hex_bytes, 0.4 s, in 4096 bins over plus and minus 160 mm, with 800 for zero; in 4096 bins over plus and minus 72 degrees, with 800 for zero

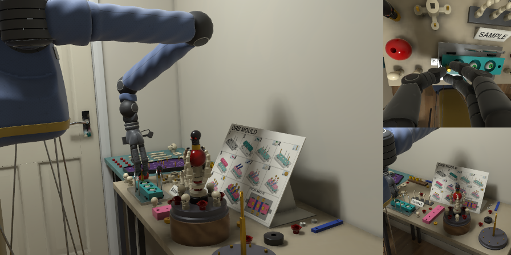R -236 425 1647, 12 99 -9, 38 -13 -91, 0, tips 0 -12 176, 15 14 179, -15 1 173. Base. Camera 505, -1 15 99, 100 5 0

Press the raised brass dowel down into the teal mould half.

800800800800800800E0880079C80B80083C7F68008BF824800800800
